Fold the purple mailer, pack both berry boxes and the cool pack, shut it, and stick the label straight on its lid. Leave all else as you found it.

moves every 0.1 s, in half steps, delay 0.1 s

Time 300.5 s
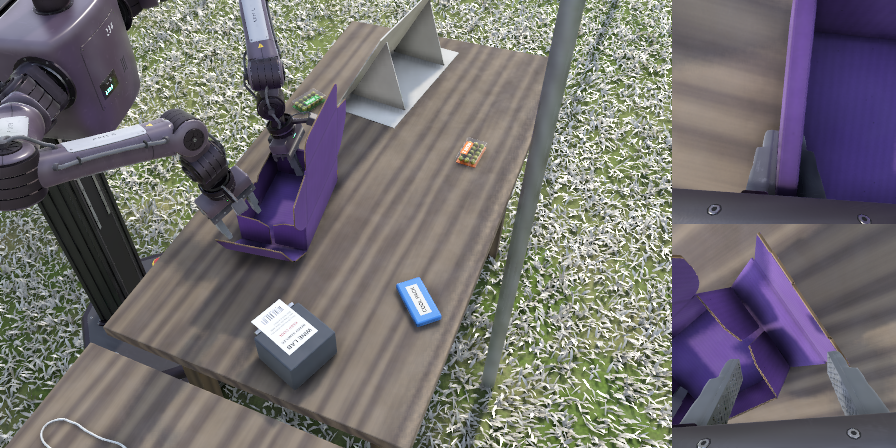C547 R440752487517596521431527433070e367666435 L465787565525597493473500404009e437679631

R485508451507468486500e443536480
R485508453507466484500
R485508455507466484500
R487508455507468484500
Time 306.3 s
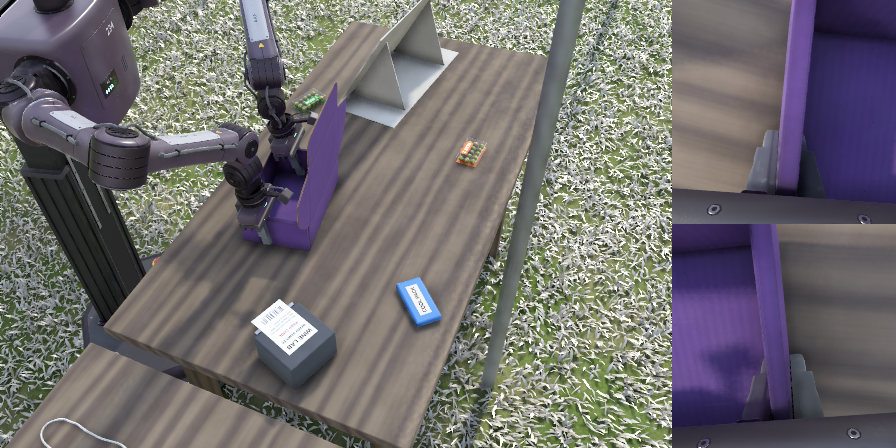C547 R449787506513599497473501404010e402678457 L465787565525596493475500403009e437679631

hold
hold
R501506490495502490500e500500500
R501510492493502479500e498500498
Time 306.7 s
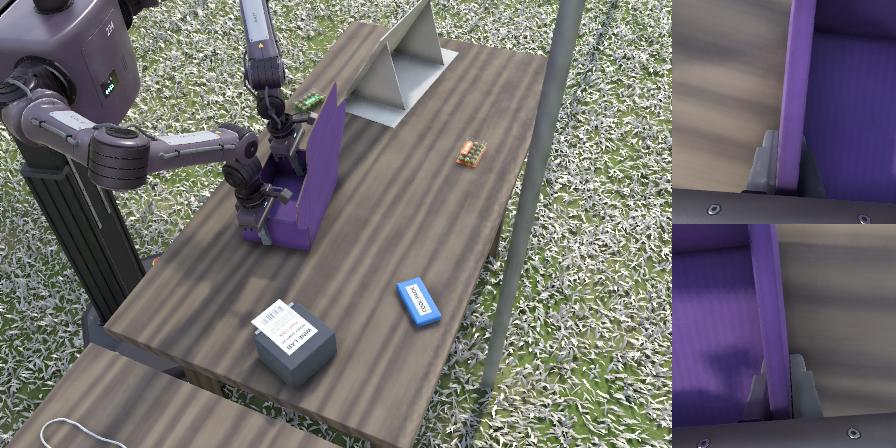C547 R449787506514599497473501404010e402678457 L465787565526596493475500403009e437679631

R499518492493502479500
R497526492495502486500
R497528492497502490500
hold
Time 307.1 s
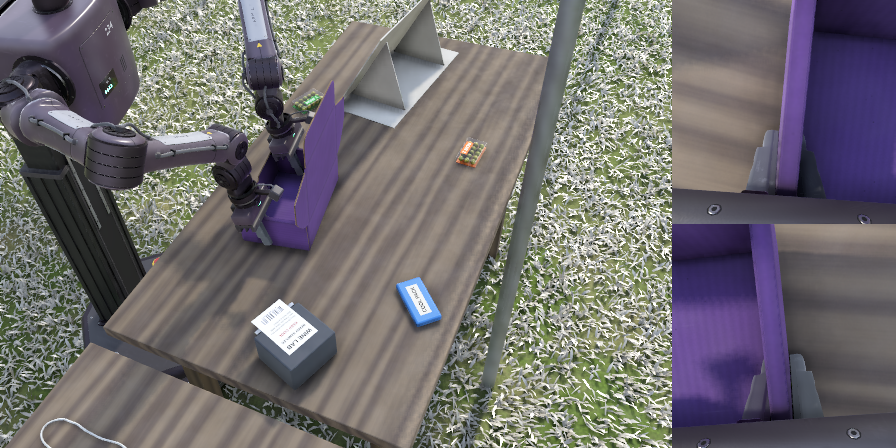C547 R449787506526596493472500404010e402678457 L465787565528596493475500403009e437679631

hold
hold
R495524492496500494500
hold
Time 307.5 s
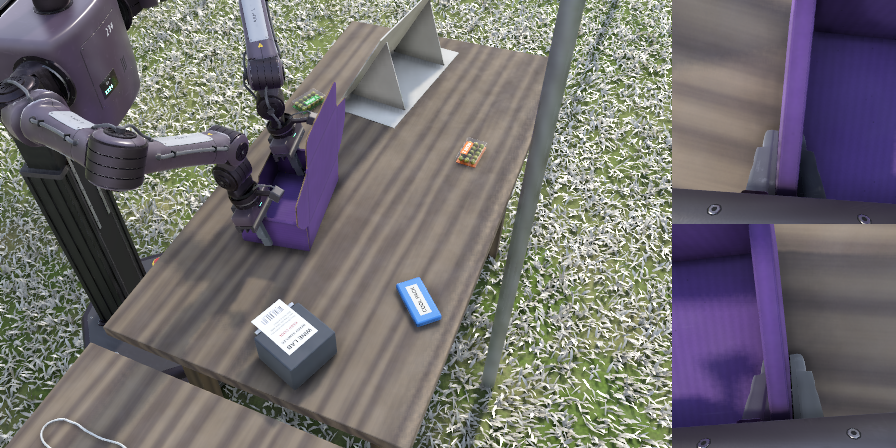C547 R449787506526596493472501404010e401678457 L465787565526596493475500403009e437679631

hold
hold
R495522492496500494518 L500508502498502496519
R494518494 L500506502
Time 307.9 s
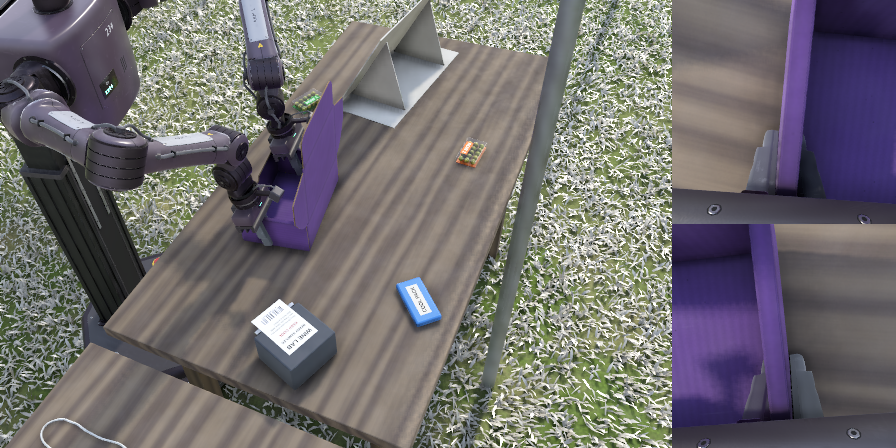C547 R449787506525596493472501404010e401678457 L465787565526596493475500403009e437679631

R494516494 L500502502
R494512494 L500500502
R494510494 L500498502
R494500494 L500488502500502496500
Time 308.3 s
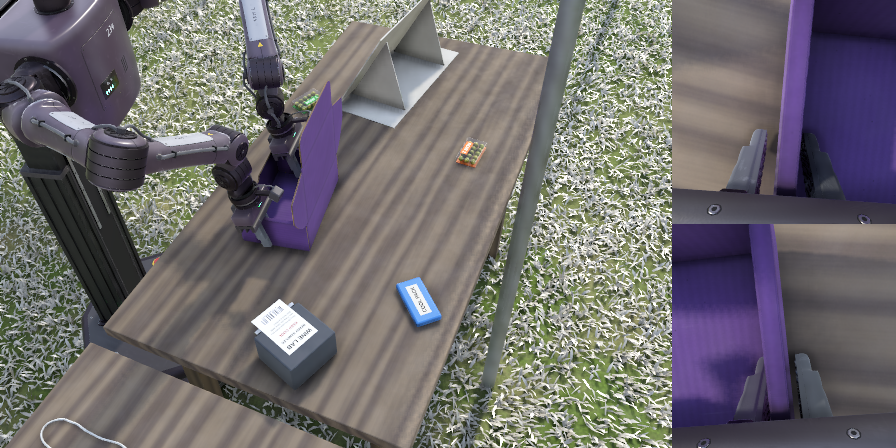C547 R449787506526596493472500404025e401678457 L465787565527596492474499403028e436679631

R496466494 L500452502
R498426494 L500414502
R496404498 L498398506
R492404497e477450488 L495402516500498500500e482446525
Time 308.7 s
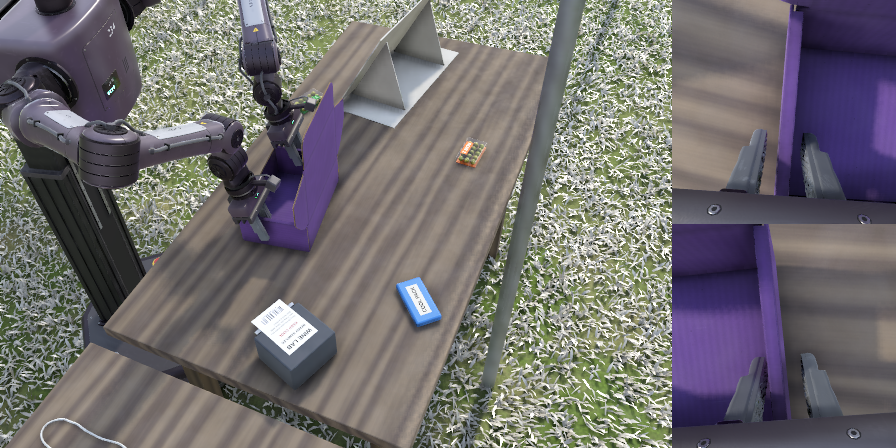C547 R449776505528596492472500404028e399674455 L466774565528596492473500404028e435674634

R489420487500494502500e471456484 L498430534500486502500
R484436475500486506500 L500458552500476502540
R478456466497478508500 L499482568500468502540
R473470460497472510500 L498494580500464504540
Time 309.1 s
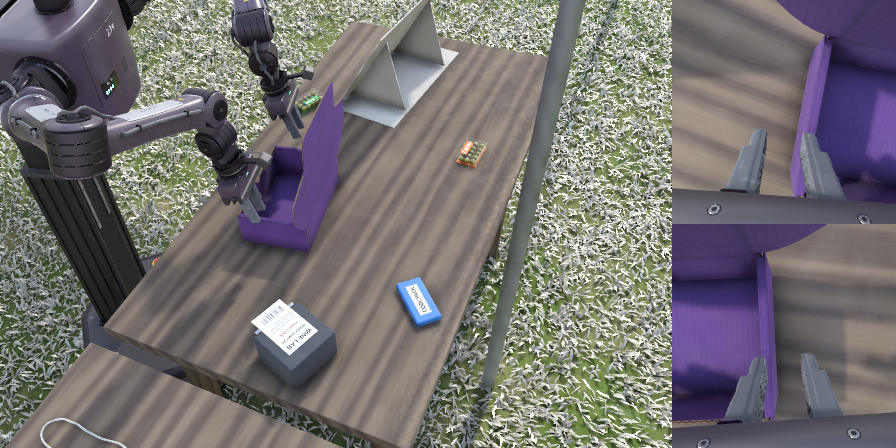C547 R446759501526596494479499402028e391664450 L465760574528596495486499401028e431665642

R467478458499468512500 L496500586500464504540
R465482455499468514500 L496502586500466502540
R463484451497470514500 L496502584500466502540
R465484449499470512500 L498502584500464504500e471504542
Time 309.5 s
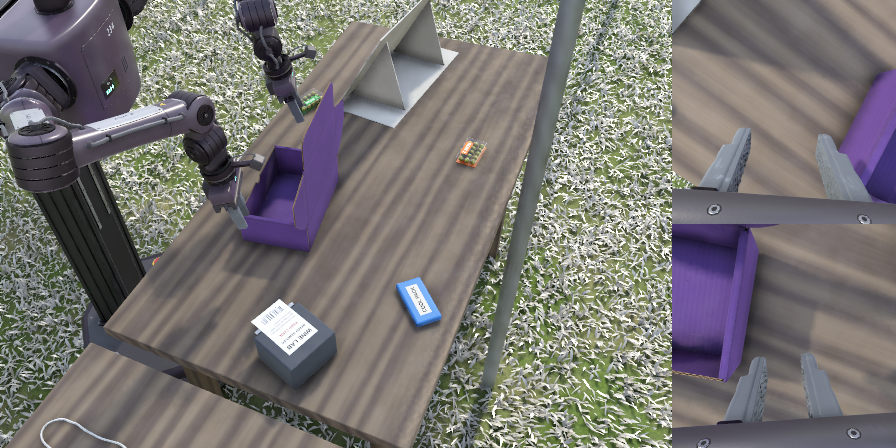C547 R439755491518598498504497400028e380663442 L465760593526596502513499401060e425667654

R465482451499468512500 L498502584500464504500
R465482451497468512500e465496486 L496500584500464502500
R465482451497468512500e469494490 L496500584500464502500
R465482451499470512500 L496500584500466502500
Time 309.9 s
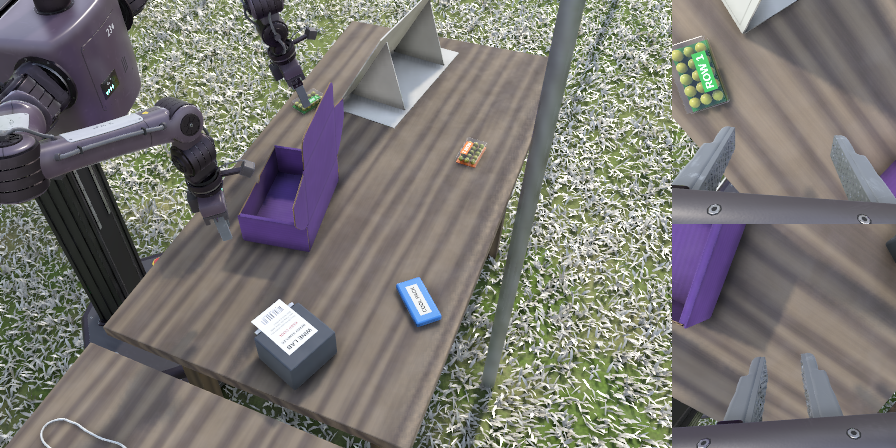C547 R432751480509600500528497404028e369663437 L465760611522597508541499409079e417668665

R465484449499470512500 L496502584500466502500
R467484454497470512500 L496502584500464504500
R480490473497482508500 L497506578500464504500
R493496491 L497518568500466502500
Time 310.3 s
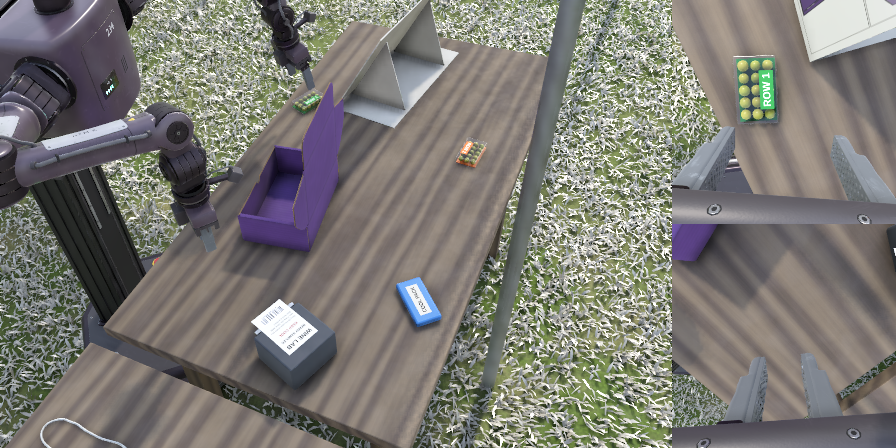C547 R425747469501600500549500413028e362664434 L465761630517598513564499423079e408672674

L499552546500480502500e498512504
L498576524
L497552508502500498500
L496516502
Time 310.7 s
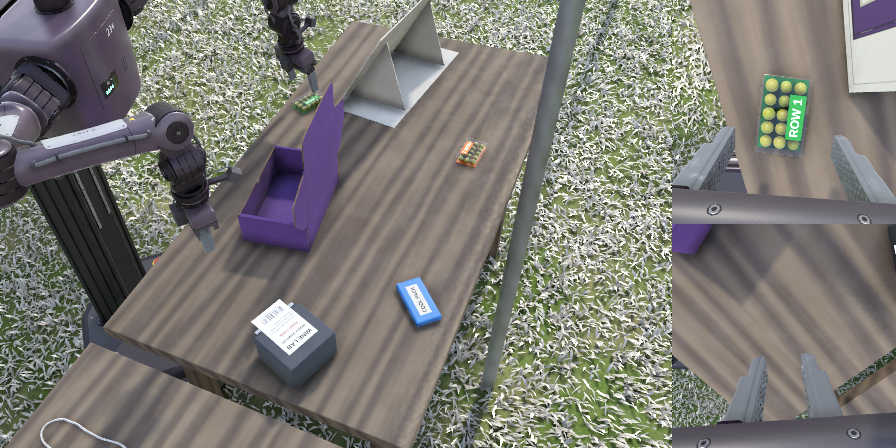C547 R425747469500600500549500413028e361664434 L464773639513598515573501432079e406675676

hold
hold
hold
hold
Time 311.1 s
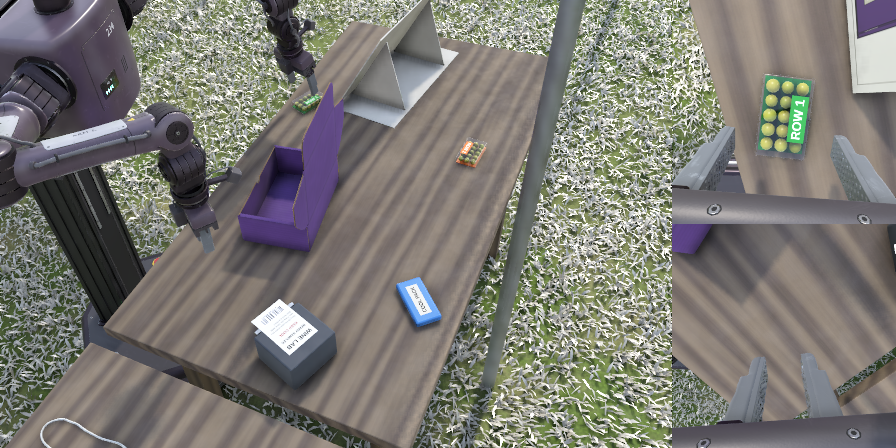C547 R424747469500600500549500413028e361664434 L464773639514598515573500432079e406676676

R498500498
L498498502
L498498502
hold
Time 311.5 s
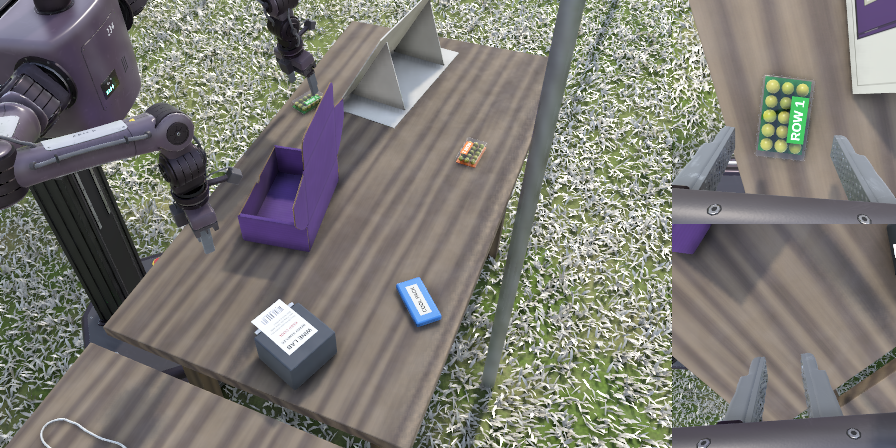C547 R424747469500600500549500413028e361664434 L464773639514598515573500432079e406676676

hold
L491524491500502500497
L483548483500502500496e517522491
L485558487500502500500
L490558493
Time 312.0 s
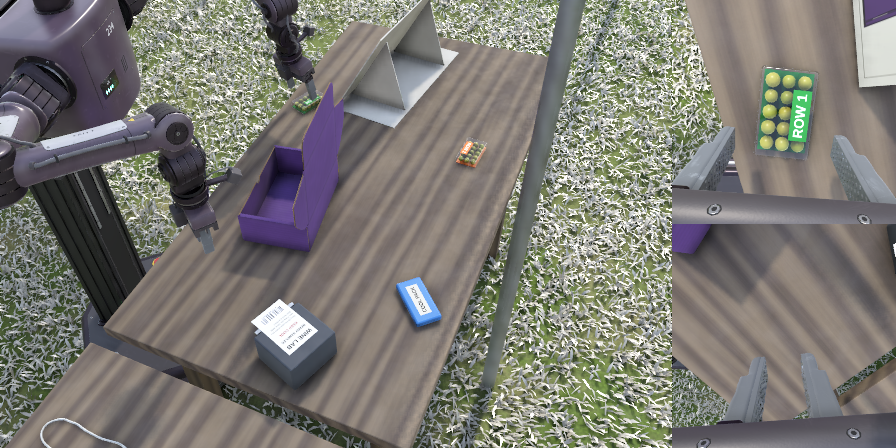C547 R424747469500600500549500413028e361664434 L463779637514598515572500431078e408678675

L496540498498502500497e510524495
L498520500e502520500
L496506500500500500497e500512498
L498500500e506504496
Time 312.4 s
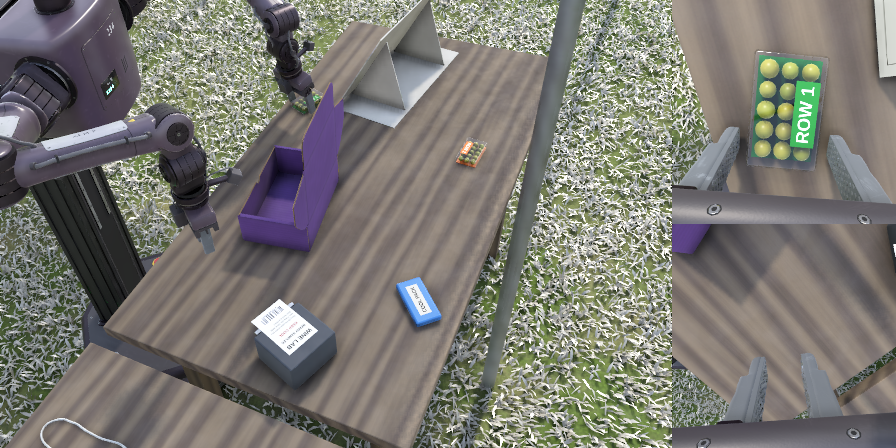C547 R424747469500600500549500413028e361664434 L462788636514598515571500430072e409683674

L498500500500500500497e506500496
hold
L498498500500500498497
hold
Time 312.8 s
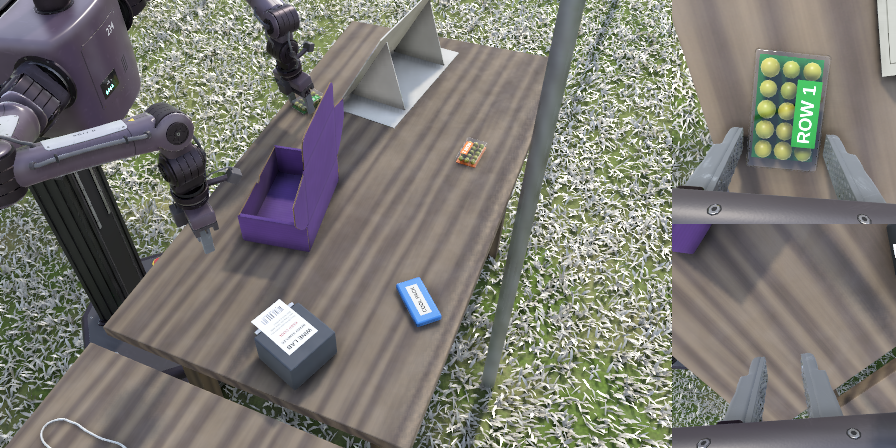C547 R424747469500600500549500413028e361664434 L462788636514598515572500430066e409683674

L498498500500500500497
hold
L498498500500500500497
hold
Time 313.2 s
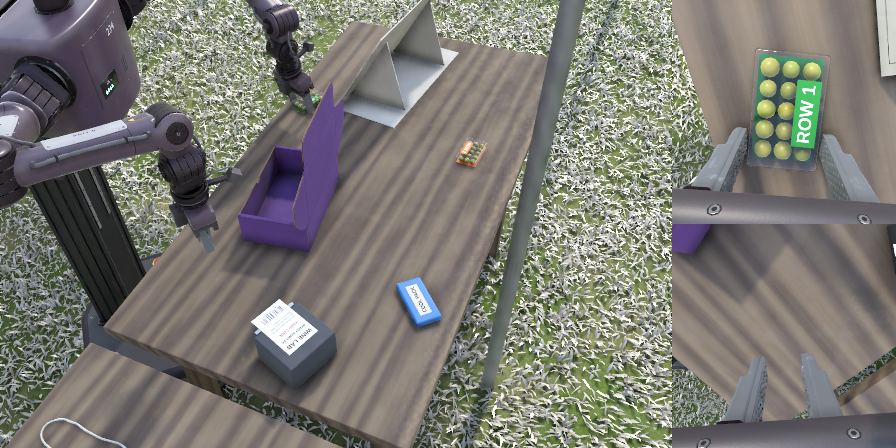C547 R424747469500600500549500413028e361664434 L462788636515598515572500430060e409683674

L498498502500500500497
hold
hold
hold
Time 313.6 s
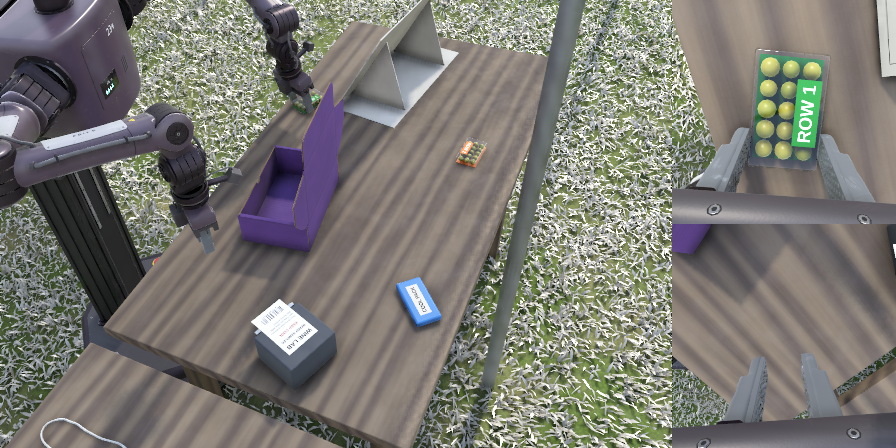C547 R424747469500600500549500413028e361664434 L462788636514598515572500430055e409683674

hold
L498484500
L498464500
L498434498
L498408498
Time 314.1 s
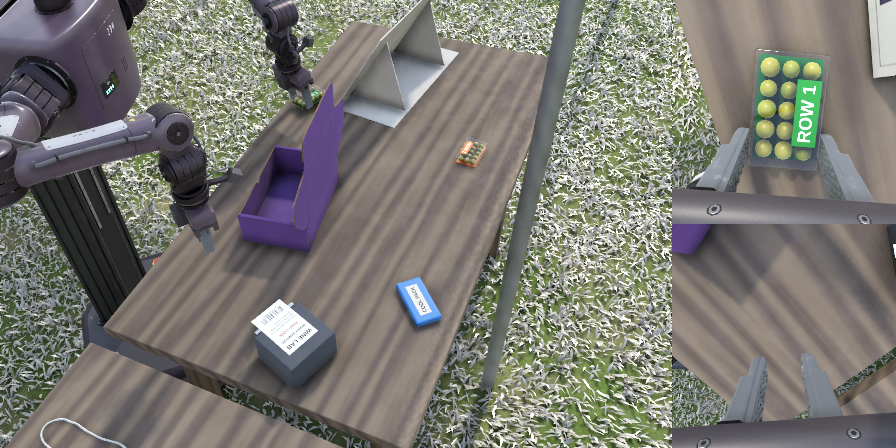C547 R425747469500600500549500413028e361664434 L462783636514598515572500430055e408682675

L496398496
L493402487500502500500e494472502
L483426459500512500500e511462487
L471452430500524500500e524456476
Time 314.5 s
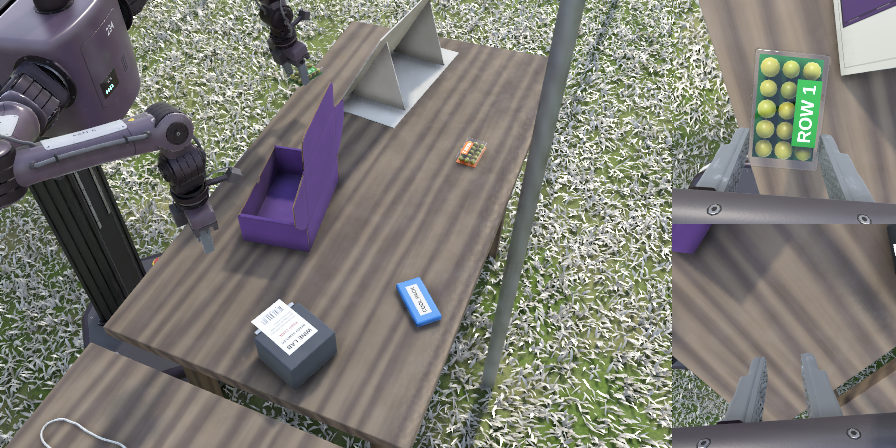C547 R424747469500600500549500413028e361664434 L461764635515598514571500430055e404677677

L464472413502530500500e534462468
L462484405500530500500e545468455
L471494400500530502500e554464444
L481494398500532502500e557456430
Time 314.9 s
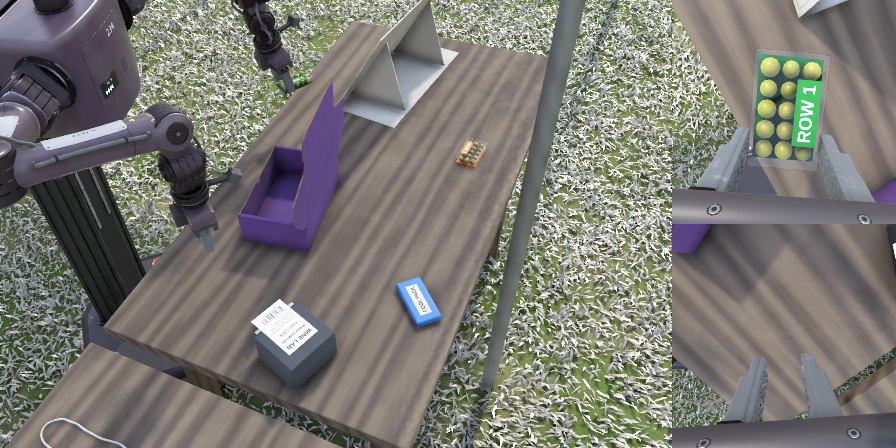C547 R424747469500600500549500413028e361664434 L454756614518598511553500415055e410669671

L495496397500532500500e558466422
L507498396498530500500e554478420
L513500397498530500500
L513498399498532500500
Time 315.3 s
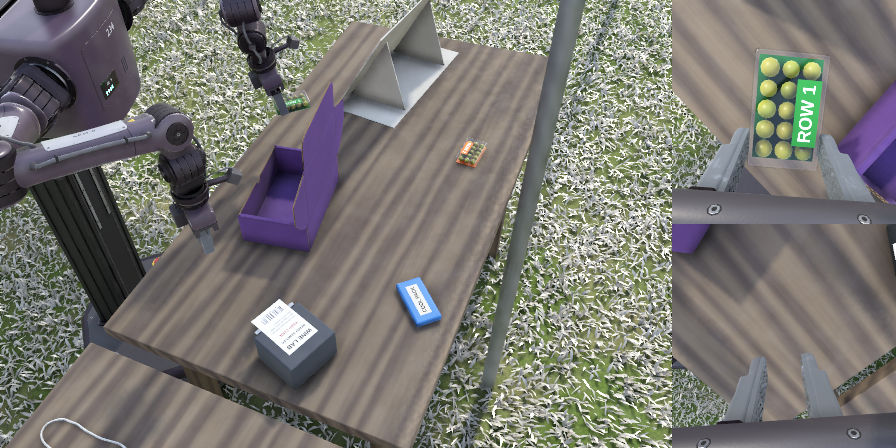C547 R424747469500600500549500413028e361664434 L454756591520598507531501405055e423661654

L513498399498532500500
L513498399500530500500
L511498399500530500500e526496412
L513498399498530498500e518496413
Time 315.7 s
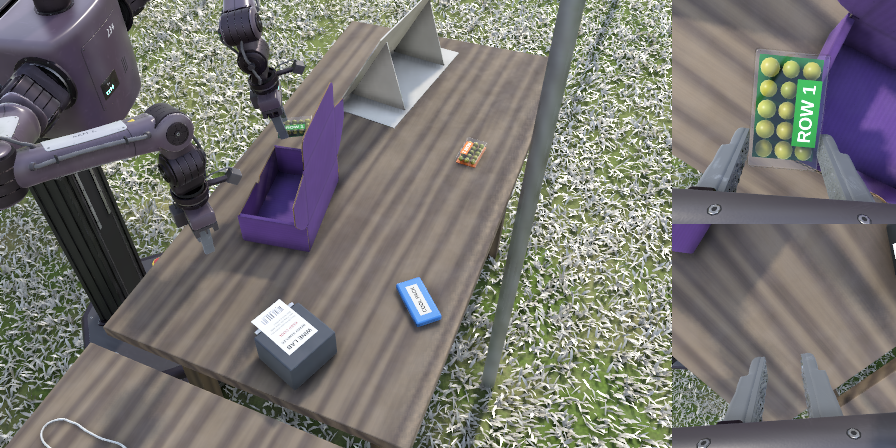C547 R424747469500600500549500413028e361664434 L457756567520598502507501400055e431660636

L513498399498530498500e514502415
L513500401498530500500e510506416
L510512408498530500500
L510530420500528500500
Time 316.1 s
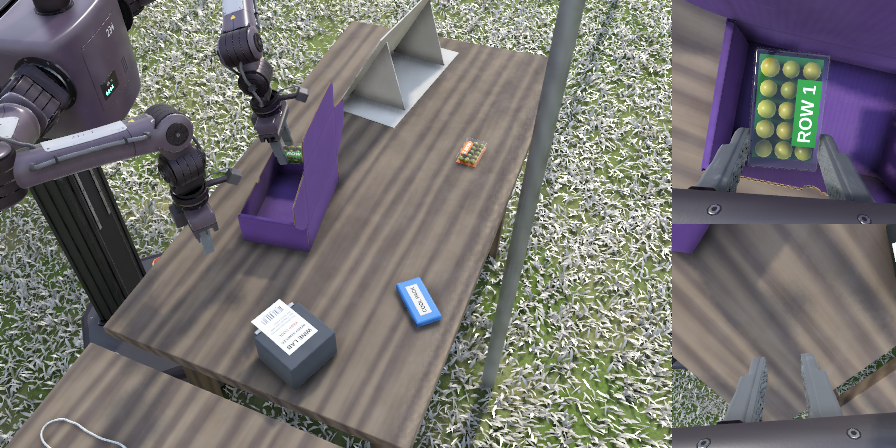C547 R424747468500600500549500413028e361664434 L460756547520598498486500401055e434660616

L505562450500516500500e510550447
L501588480
L500600500498500498500
L500596506
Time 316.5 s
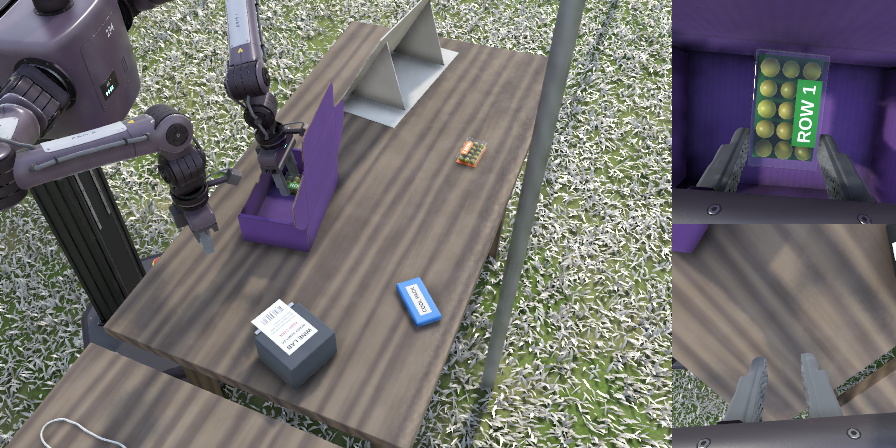C547 R424748468500600500549500413028e361664434 L461772534519598495473501404055e436669604

L498572506
L498544502
L498522502
L498510504
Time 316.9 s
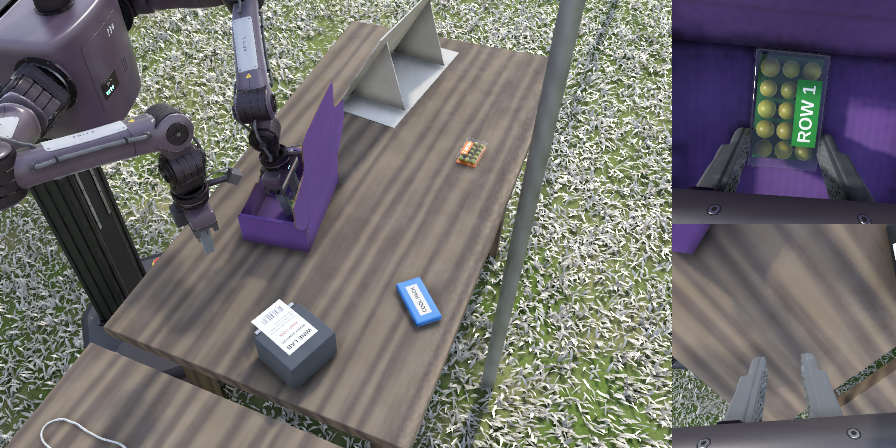C547 R424747469500600500549500413028e361664434 L461787534520598495473500404055e437680601

hold
hold
hold
hold
hold
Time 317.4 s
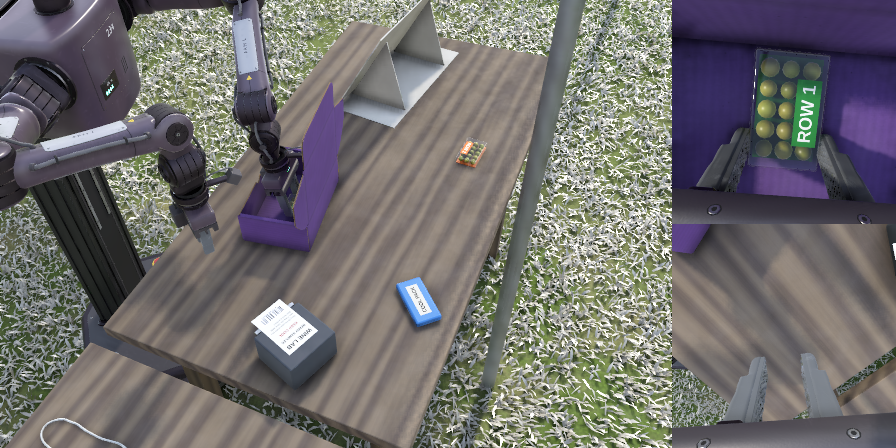C547 R424747468500600500549500413028e361664434 L461787534520598495473500404055e437680601

hold
L496498504
hold
hold
hold
L498498502500500500509
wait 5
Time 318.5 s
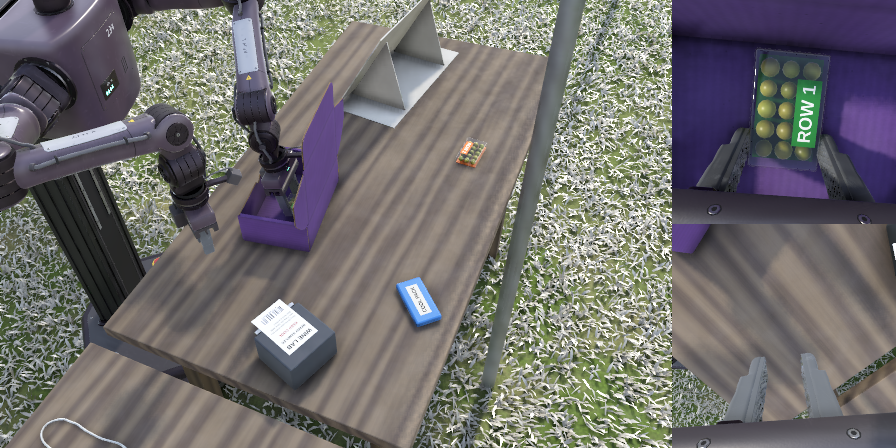C547 R424747468500600500549500413028e361664434 L461787535520598495473500404055e437680601

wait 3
R498498502
hold
hold
L500454502
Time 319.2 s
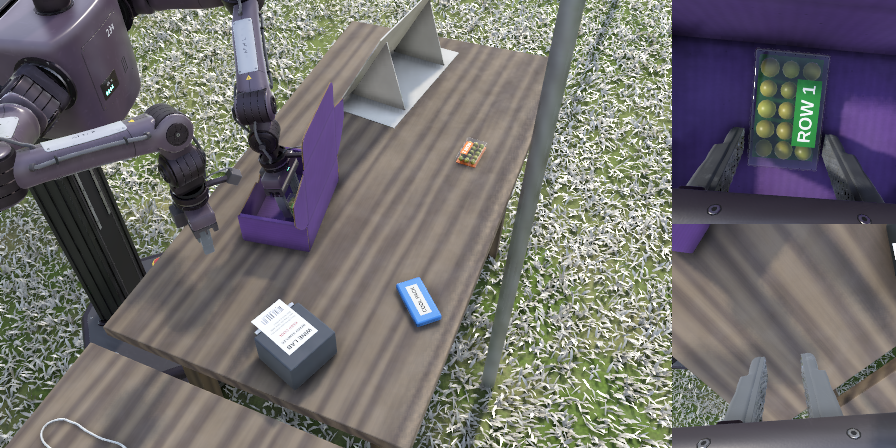C547 R424747468500600500549500413028e361664434 L461787535520598495473500404064e437680601

L498408504
L494390504e495438520
L486396505e491438515
L463408507e489444517
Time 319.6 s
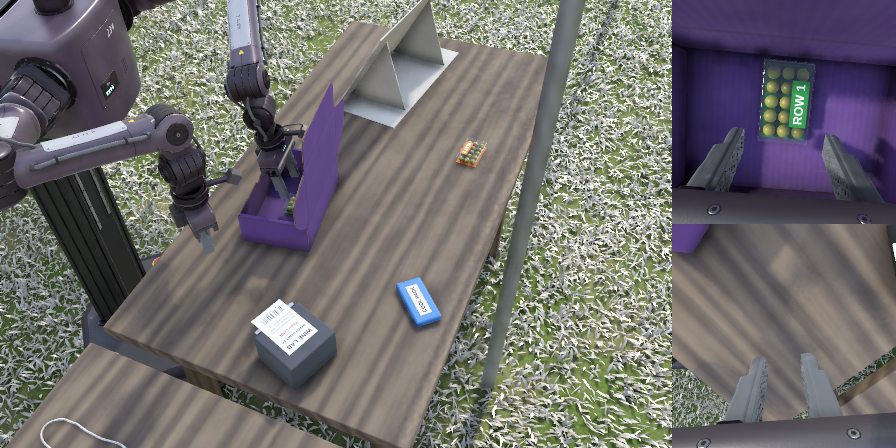C547 R424747468500600500549500413028e361664434 L460768535520598494473500404064e437671605

L439424514
L419440518
L406452520e487458513
L402458519e482450505
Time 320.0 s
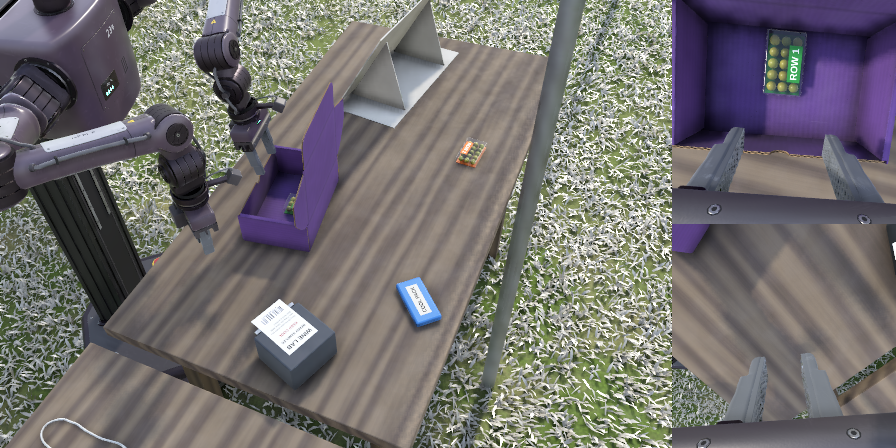C547 R424747468500600500549500413028e361664434 L446753538520598494473500404064e434660610

L403458517e476444500
L402460519e472444496
L402458519e476456496
L402458519e472454496
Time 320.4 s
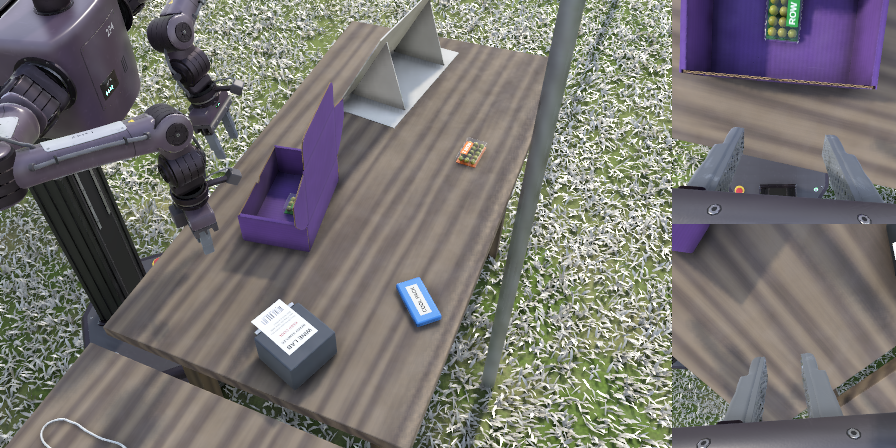C547 R424747468500600500549500413028e361664434 L425743542521598495473500404064e429648611

L411462518e466450492
L443478510e478470494
L480492505e494492498
hold
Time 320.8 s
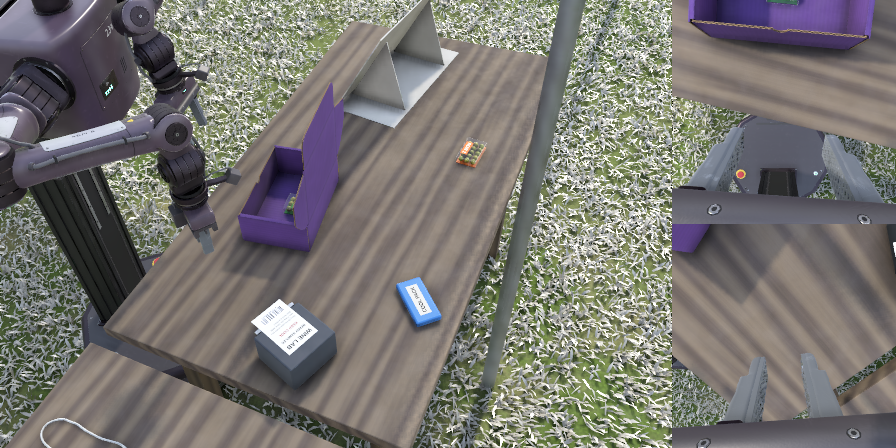C547 R424747468500600500549500413028e361664434 L409737545521598495473500404064e423639610

hold
hold
hold
L494500500
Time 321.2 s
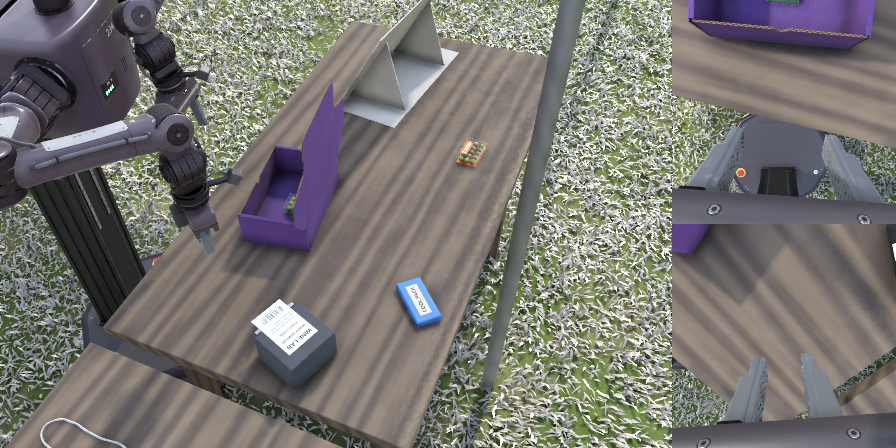C547 R425748468500600500549500413028e361664434 L410737544520598495474500404064e423638610

hold
hold
hold
L498498504
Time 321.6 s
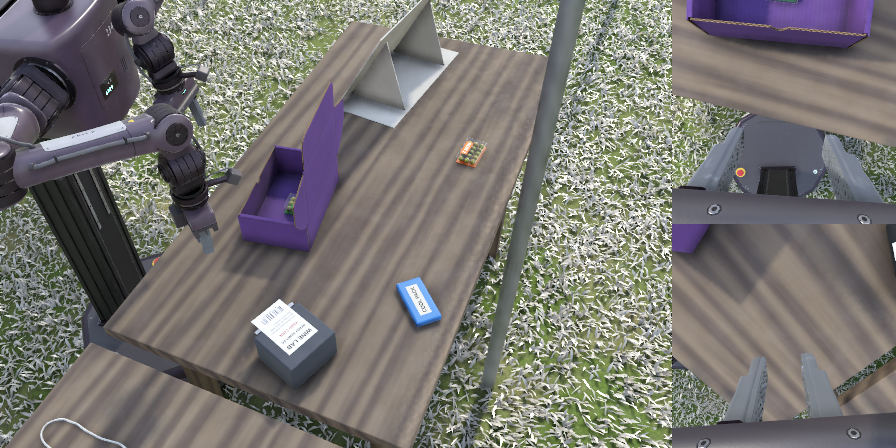C547 R424747468500600500549500413028e361664434 L409737544520598495473500404064e423638609

hold
B502501499
B508504496
B517509491
